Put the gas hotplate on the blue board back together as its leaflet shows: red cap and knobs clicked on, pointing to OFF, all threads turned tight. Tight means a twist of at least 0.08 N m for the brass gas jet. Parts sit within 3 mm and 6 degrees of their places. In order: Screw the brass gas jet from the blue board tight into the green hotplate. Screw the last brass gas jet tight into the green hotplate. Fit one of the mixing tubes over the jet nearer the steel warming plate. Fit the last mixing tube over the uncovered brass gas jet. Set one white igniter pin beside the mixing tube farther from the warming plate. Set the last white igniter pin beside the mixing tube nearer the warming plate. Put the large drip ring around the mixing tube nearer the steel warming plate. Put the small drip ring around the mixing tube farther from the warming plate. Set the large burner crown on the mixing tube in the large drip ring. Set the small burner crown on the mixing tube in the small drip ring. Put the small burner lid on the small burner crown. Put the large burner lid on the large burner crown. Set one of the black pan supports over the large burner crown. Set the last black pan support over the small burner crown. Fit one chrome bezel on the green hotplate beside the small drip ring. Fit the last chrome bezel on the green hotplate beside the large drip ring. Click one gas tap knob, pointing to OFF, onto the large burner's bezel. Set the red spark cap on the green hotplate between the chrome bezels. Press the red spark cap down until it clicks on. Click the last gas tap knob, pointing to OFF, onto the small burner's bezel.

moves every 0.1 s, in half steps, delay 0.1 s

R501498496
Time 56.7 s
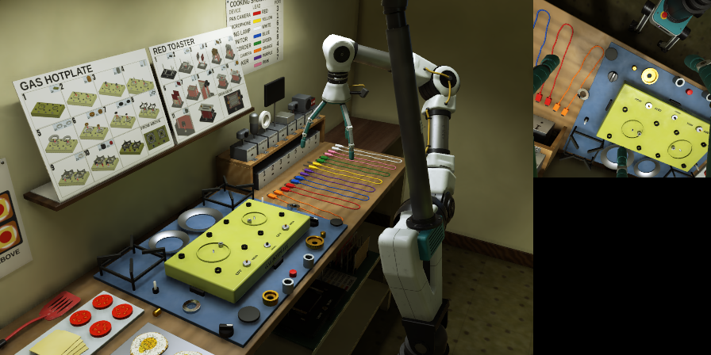C526 R551647605500600500443500418175t500404700i583548700m417548700e633605623

R501494496e506494495
R503484495e517474475
R505468493502500501500e526448455
R507450490e531426441
R506436492e528416439
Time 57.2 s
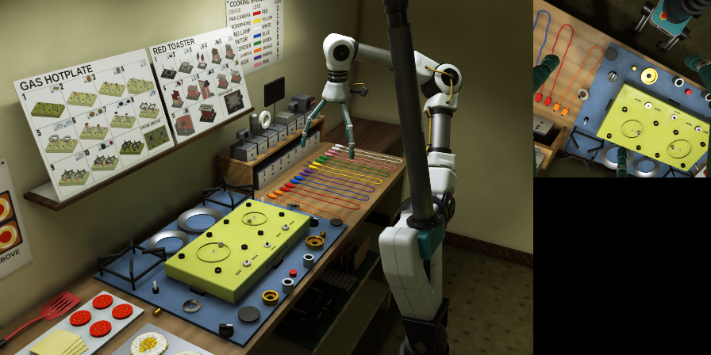C526 R551645605500600500443500418175t500404700i583548700m417548700e636598617

R505426493502500501500e517420454
R502426497e508432474
R501432498e503442492
R500438500e502446501
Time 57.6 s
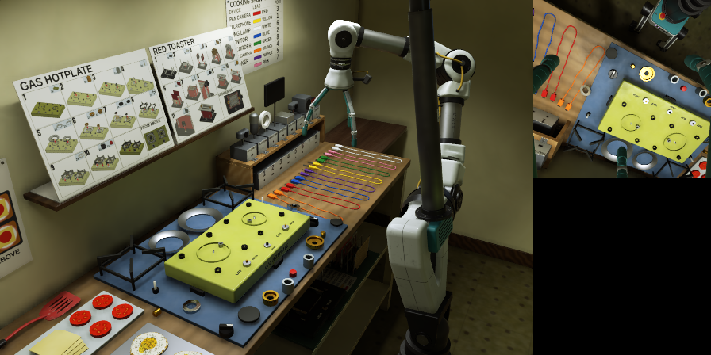C526 R552634604499600501443500418175t500404700i583548700m417548700e638586610

R499440497e499448504
R499440497e499448504
R499442497e498450506
R499442497e498450506
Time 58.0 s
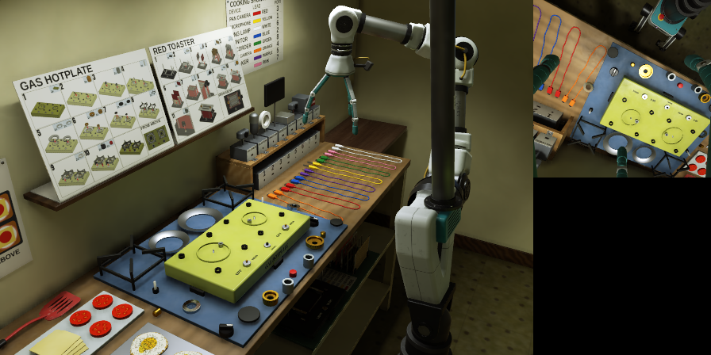C526 R552624604499600501443500418175t500404700i583548700m417548700e638577610

R498444499e498450506
R498444499e498450506
R497442498e498450506
R497442498500500500500e497450508
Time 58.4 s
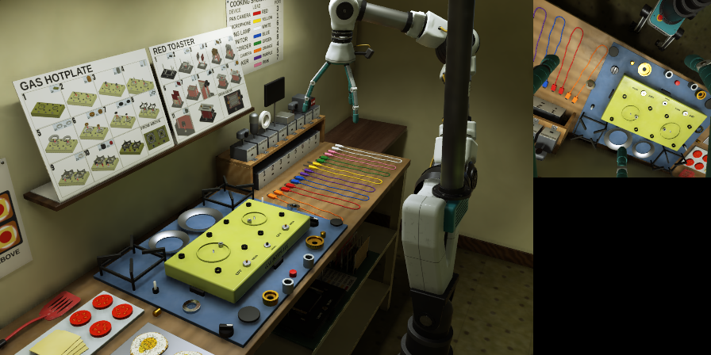C526 R552616605499600501443500418175t500404700i583548700m417548700e637569610

R497442498e497450508
R498444499e497450508
R498448499e499450509
R498454499e500452510
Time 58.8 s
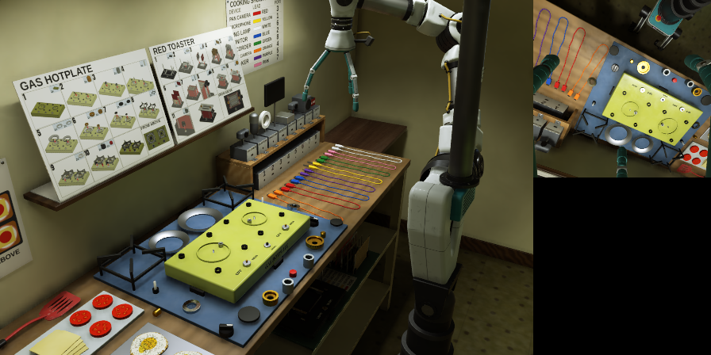C526 R551607605499600500443500418175t500404700i583548700m417548700e637561611

R497468498500500500500e500464510
hold
hold
hold
